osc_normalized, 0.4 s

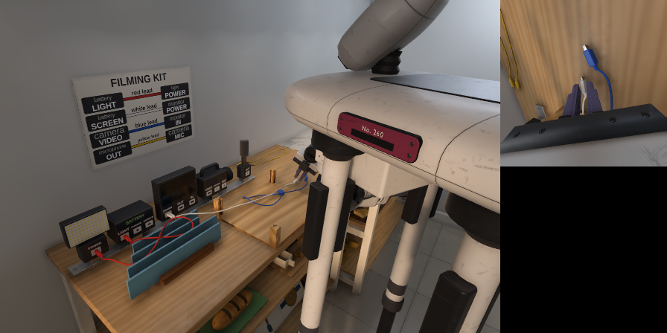R 661 -170 35, 44 7 -89, -77 -48 -42, 13. Base. Camera -280 520 606, 82 -40 -42, -43 -90 1

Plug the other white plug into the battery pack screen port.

[0.011, 0.025, -0.097, 0.000, 0.000, 0.000, 0.77, 0.000, 0.000, 0.000]
